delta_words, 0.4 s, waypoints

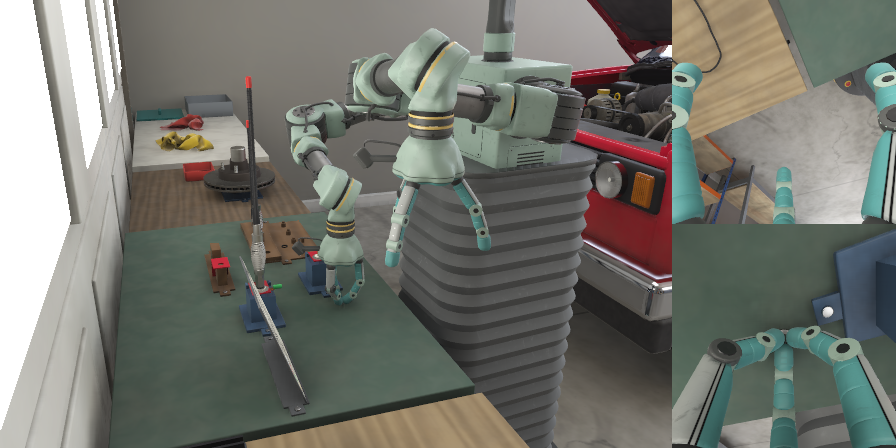R 8 602 1142, 0 100 0, 53 0 85, 4, tips 0 -8 147, 9 6 147, -9 5 147. L 125 314 773, 0 100 0, -36 0 93, 142, tips 0 82 147, 71 -41 147, -71 -41 147. Base. Camera 617, 0 35 94, 100 0 0

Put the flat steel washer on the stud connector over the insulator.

R left 10 up 34 away 22 tipaway 0 close 4t500509496i490494494m510494494 L right 0 B500500500
